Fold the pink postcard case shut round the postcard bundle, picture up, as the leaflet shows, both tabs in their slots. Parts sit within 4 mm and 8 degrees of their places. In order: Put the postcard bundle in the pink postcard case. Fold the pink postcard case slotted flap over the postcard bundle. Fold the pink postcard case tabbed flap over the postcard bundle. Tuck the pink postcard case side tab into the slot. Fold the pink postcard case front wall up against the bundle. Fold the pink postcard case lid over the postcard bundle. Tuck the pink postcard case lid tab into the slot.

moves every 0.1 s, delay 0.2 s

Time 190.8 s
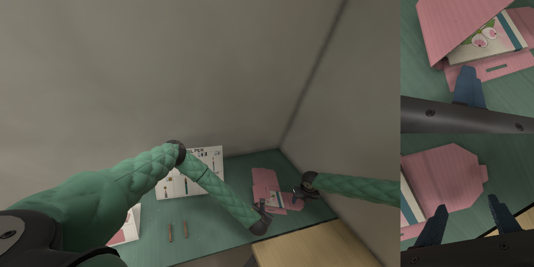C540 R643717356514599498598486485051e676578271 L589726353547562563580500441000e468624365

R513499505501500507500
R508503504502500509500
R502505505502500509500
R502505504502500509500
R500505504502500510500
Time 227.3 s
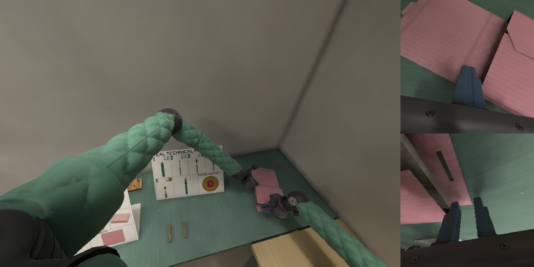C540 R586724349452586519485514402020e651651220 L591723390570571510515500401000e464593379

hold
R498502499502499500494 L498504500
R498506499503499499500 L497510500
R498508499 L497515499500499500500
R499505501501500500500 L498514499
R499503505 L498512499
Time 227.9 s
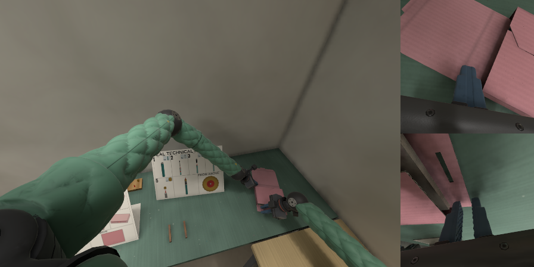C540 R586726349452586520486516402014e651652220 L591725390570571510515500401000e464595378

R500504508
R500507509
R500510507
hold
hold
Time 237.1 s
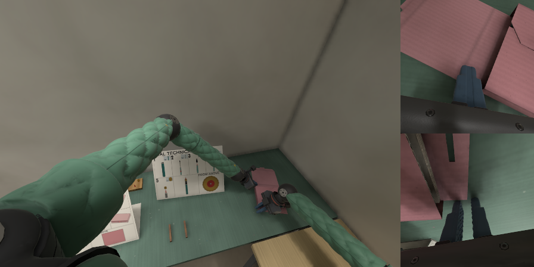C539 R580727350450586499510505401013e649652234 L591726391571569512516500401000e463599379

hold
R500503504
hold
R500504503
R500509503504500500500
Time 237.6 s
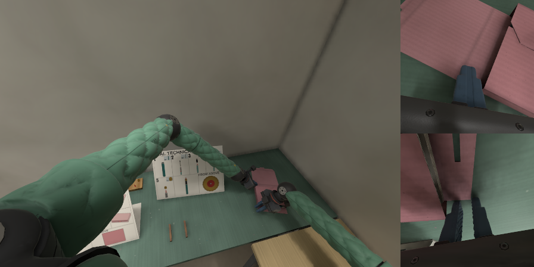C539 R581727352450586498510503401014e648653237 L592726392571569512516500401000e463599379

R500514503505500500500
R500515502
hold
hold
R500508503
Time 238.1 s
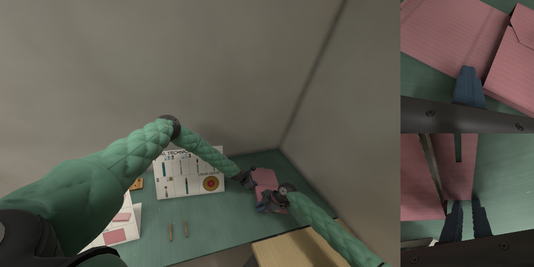C539 R581727353449586499511506401015e649653238 L592727393571569512516500401000e464600380

R500502502
R500499502
R500497502504500499500
hold
hold
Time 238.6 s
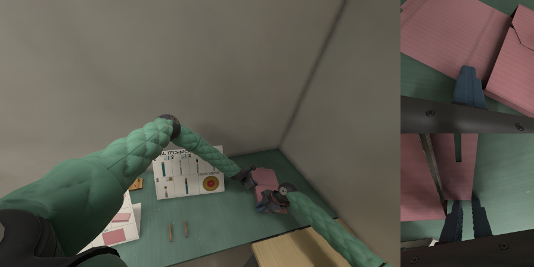C539 R581727352449586499511506401015e649653236 L592726392571569512516500401000e463599379

hold
R500497503
hold
hold
R500497502508501500500
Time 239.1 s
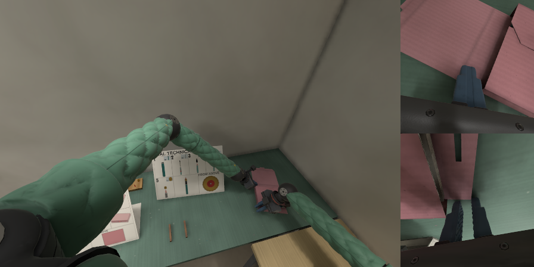C539 R580727352449586501511507401014e649653235 L591726392571569512516500401000e463599379

R500496501514501501500
R500496501518500501500
R500496500518500502500
R500497501513500501500
R499498499
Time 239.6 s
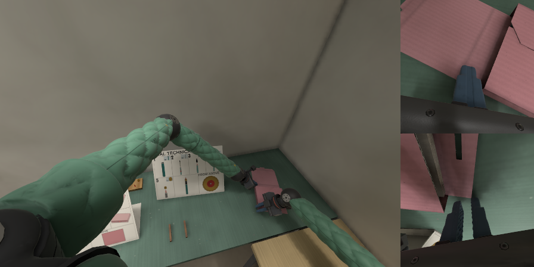C539 R580726352448584516510525404013e650653228 L591726391571569512516500401000e463599379

hold
hold
R501498494501505500500
R503497489502510500511
R506497491501513500500
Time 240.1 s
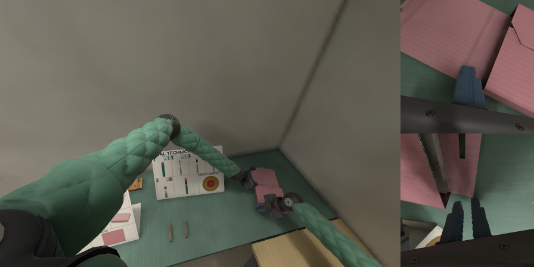C539 R581725352448582523509533406013e651653223 L591726391571569512516500401000e463599379

R507497499501513500517
R508498504500513500500
R508500505500512500500
R505500504500508500500
hold
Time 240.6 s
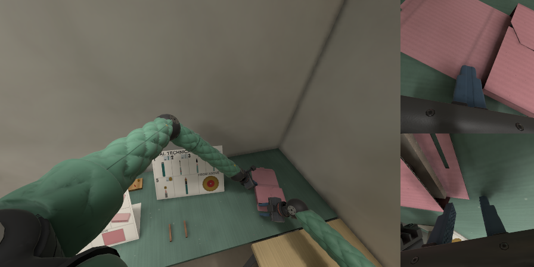C539 R584724350453581535490534407036e651653215 L591726392571569512516500401000e462599379

hold
hold
R499499502
R499500505
R499499505503500499500
R500498503506500499500
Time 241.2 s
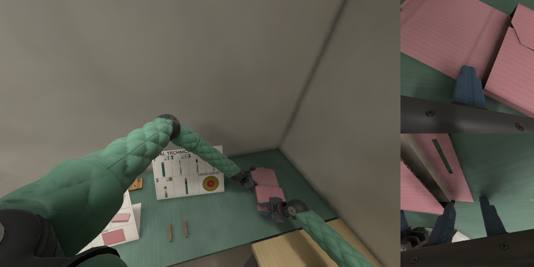C539 R586724351456581538483534407036e650654213 L591726392571569512516500401000e463599379

R500498502507500499500
R500498502506500499500
R500498502506500498500
R499497502507500498500
R499497503507500499500
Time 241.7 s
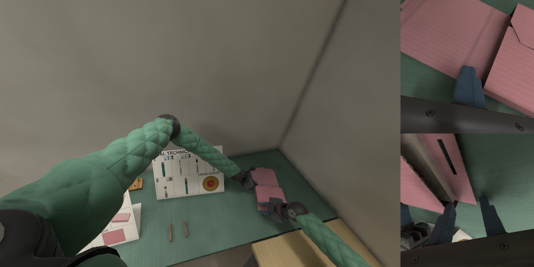C539 R586724353457578545484543411036e650654212 L591726392571569512516500401000e463599379

R499498502506500499500
R499499501504500499500
R499499501
hold
hold
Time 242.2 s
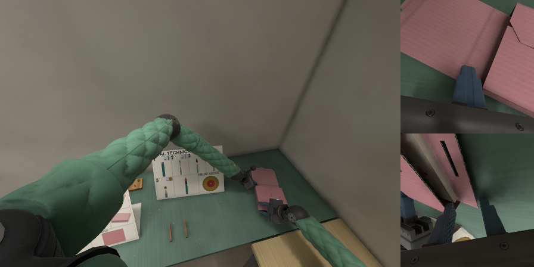C539 R586724353458574552486552416036e649655209 L591726392571569512516500401000e463599379

R499498502
R499498503500501500493
hold
R499499502500500500500
hold
R499499500500500500493
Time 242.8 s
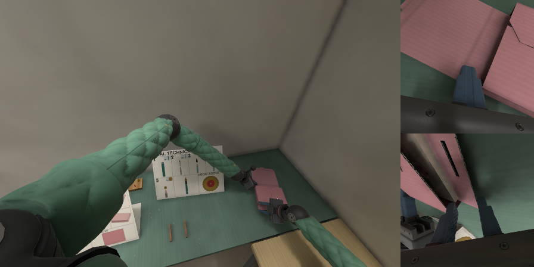C539 R586723354459574553485552416029e649655209 L591726392571569512516500401000e463599379

R499499499
R499499498500500500491
R499498497
hold
R499498499501501500500
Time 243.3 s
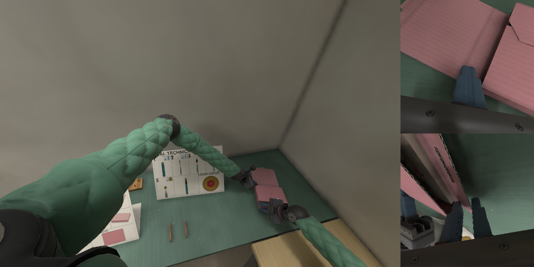C539 R586723353458574552486551415014e649655209 L591726392571569512516500401000e463599379

R499497500502501500500
hold
hold
hold
hold
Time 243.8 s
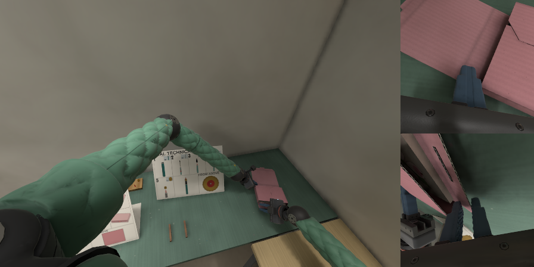C539 R586722353459573554485553417014e649655207 L591726392571569512516500401000e463599379

hold
R499498501
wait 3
R499500501495500500500
R499500501489500501495
R499500502487500502500
R499502502488500502500
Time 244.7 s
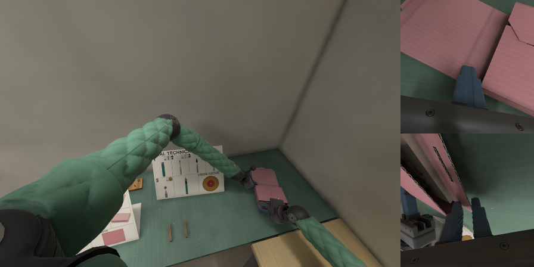C539 R586722353458575552485551415014e649655209 L591726392571569512516500401000e463599379

R499502503489500502500
R499502502490500502497
R499501503493500501500
R499501501494500501503
hold
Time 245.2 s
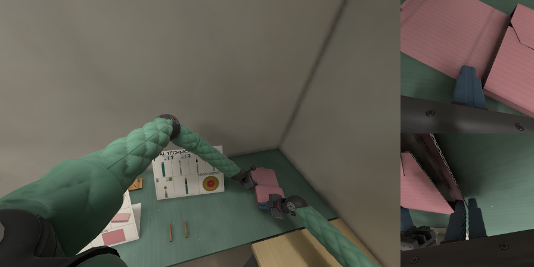C539 R586723354455582535484531406005e650654218 L591726392571569512516500401000e463599379

hold
hold
R499499500 L499499500500500500500
hold
hold
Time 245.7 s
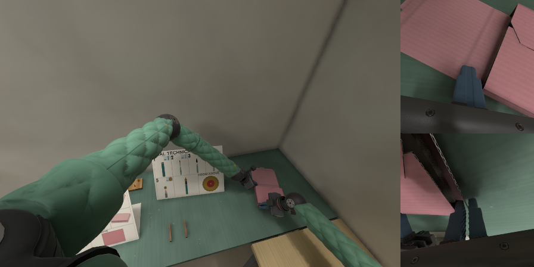C539 R586724355454583531484526405006e650654220 L591726392571569512516500401000e463599379

hold
hold
hold
hold
hold
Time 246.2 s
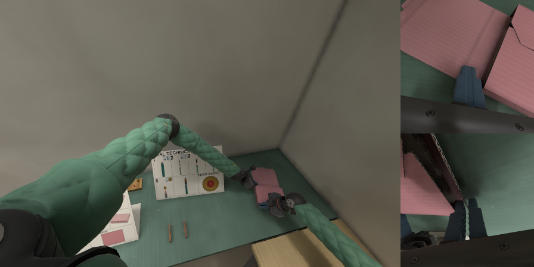C540 R585724354454583531484526405006e650653219 L591726391571569512516500401000e461598378

hold
R499500499505501499504 L499505499
R499501498509502498507 L499510499
R499502497510501497500 L498511498
R499501496510500498500
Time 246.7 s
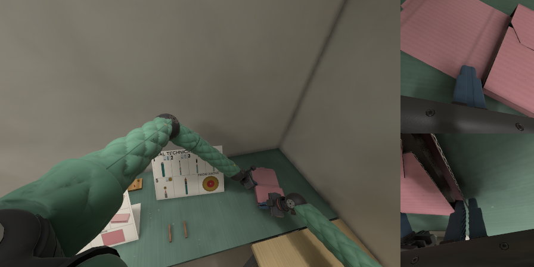C540 R585724354455583533483529406006e650654217 L591726391571569512516500401000e461599378

R499500495
R499498492
R498496489496501501500
R497496486491500501486
R499496488488497502500 L497511497
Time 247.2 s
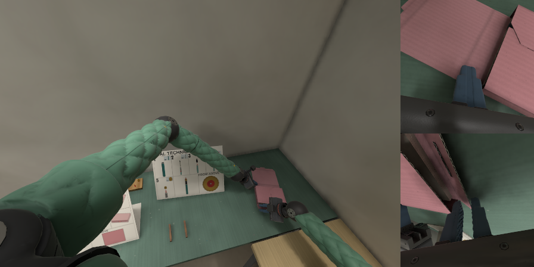C539 R586724352457579543484541410013e650654212 L592726392572568512516501401000e461601378

R501499491488495502500
R501504495489496501500
R499507497490498501500
hold
hold
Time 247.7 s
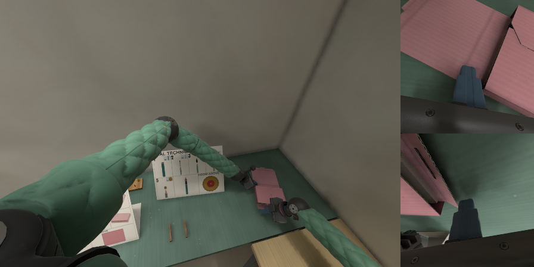C539 R586724347453584526487523404000e653651216 L592726392572568512516501401000e461601378

R499499499
hold
R499499501
R500499504499500500500
R500499508
R500497508
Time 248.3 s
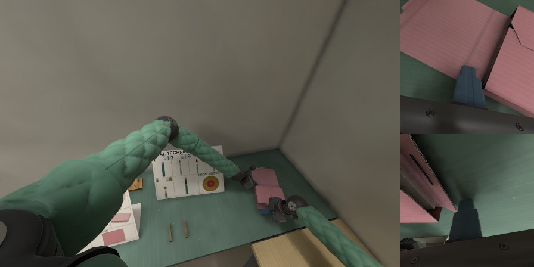C539 R585726347453585522487518402000e652652218 L592726392572568512516501401000e461601378

R499495506
R500493505
R500493506500500500500
R500495508499500500500
R501497509498500500500
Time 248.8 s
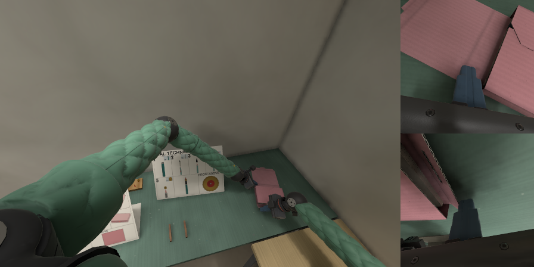C539 R586724350452585521487517402000e652652221 L592726392572568512516501401000e461601378

R501498509497500500500
R500498509496500500500
R500498508496500501500
R500499506496500501500
R500499504
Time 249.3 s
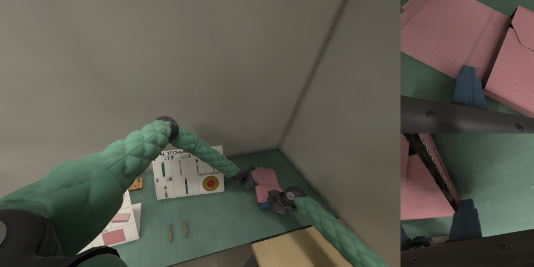C539 R587723354452586516487511401000e651652227 L592726392573568512516501401000e461601378

hold
hold
R499500496502500499500
R499500492504500499500
R499501490506500499500
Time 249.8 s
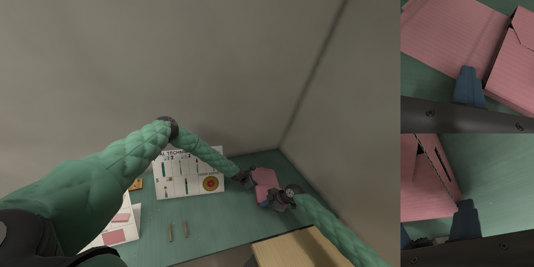C539 R587723355451586514487509401000e650652229 L592726392573568512516501401000e461601378

R499502490506501499500
R498501489504500499500
R498497489501500500500
R498488491498500501500
R500479496494500501524
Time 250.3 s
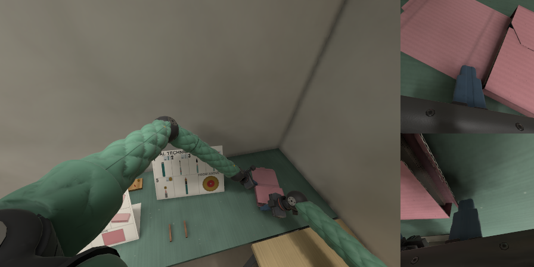C539 R586724350452585521488517402000e652652222 L592726392572568512516501401000e461601378

R509474511491500501500
R518475525488500501540
R523482535485500502540
R523490538483500502539
R523496541483500502500
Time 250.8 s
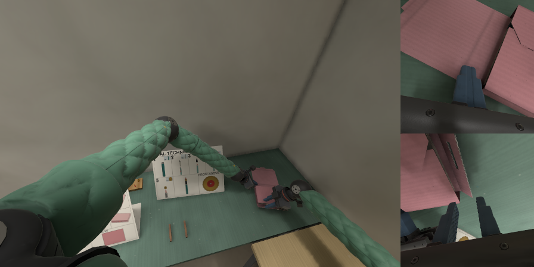C539 R591714355451587508487502401038e654648229 L592726392572568512516501401000e461601378

R521500540483500502514
R518507534483500502500
R514513526483500501500
R507518511486500500500
R501517500491500500500
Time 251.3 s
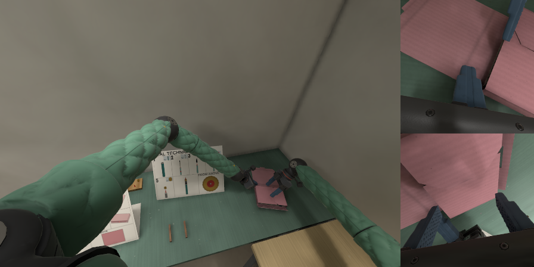C540 R603715374446582481488470405080e647645258 L592726392573568512516501401000e460601378

R500512496495500500500
hold
hold
hold
R498501497
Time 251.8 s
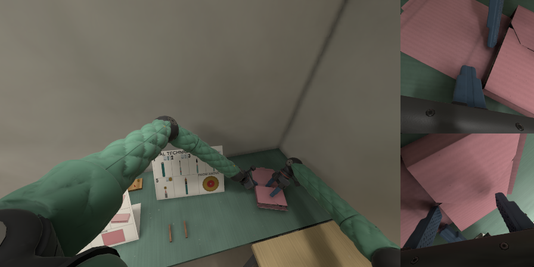C540 R604721375445579471488459410080e640645268 L592726391573568512516501401000e461601377

R498502494
R499501494
R499499496
R498499496
R498499497
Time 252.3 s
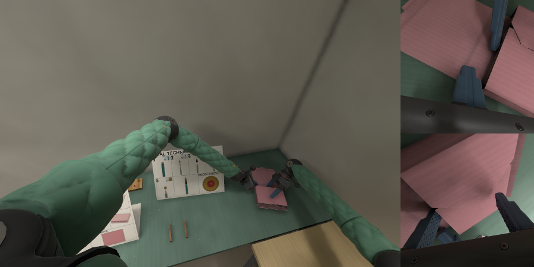C540 R604722373446579471488459410080e641646266 L592726391573568512516501401000e461601377

hold
R499498500
R500497505
R500493513501500500494
R499485527504500499500
R497480540507500499488
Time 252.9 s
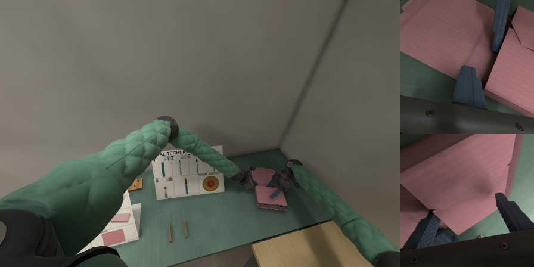C540 R604721373446579471488459410080e641646266 L592726391572568512516501401000e461601378

R493485548510500501500
R488493550511501502496
R484500552511502504500
R482505552512502505496
R482510550512502505500
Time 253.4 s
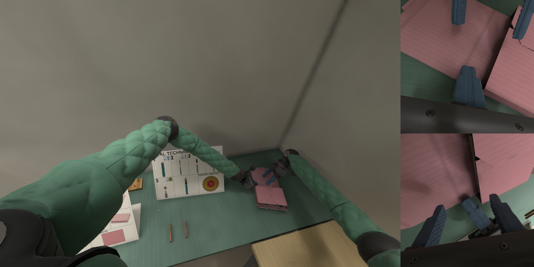C540 R602715394444581482488471405064e634643280 L592726391573568512516501401000e461601377

R484513547512502504500
R490517534510501502500
R496519518507501500500
R500513506504501499500
R500504501
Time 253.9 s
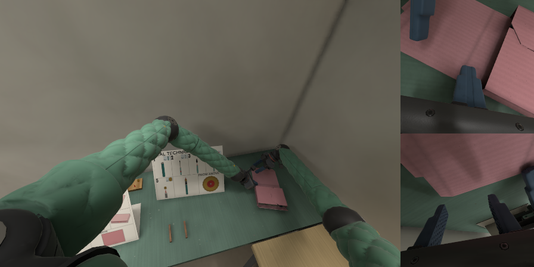C540 R595721418437578498488488401060e617640298 L592726391573568512516501401000e461601377

hold
hold
R499501497
R499503497
R499504497
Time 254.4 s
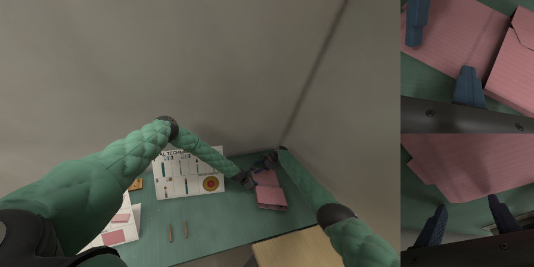C540 R595725420438578502487492401060e614640300 L592726391573568512516501401000e461601377

R499503497
R498503493
R498504490
R498506491
R498509493
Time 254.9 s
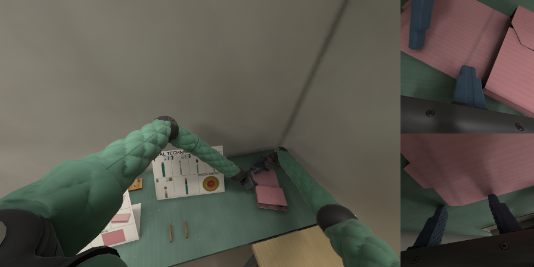C540 R595726420438579503487493401061e615641298 L592726391573568512516501401000e461601377

R498510494
R498509494
R498506494e491492514
R499502494
R499499494
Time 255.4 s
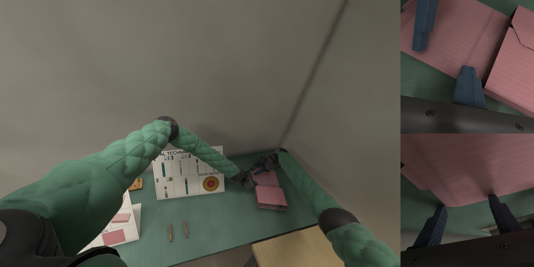C539 R595726419438578504487495401061e616642297 L592726391573568512516501401000e461601378

R499495495
R499493495
R499491495
R499491495
R499491495499499500500
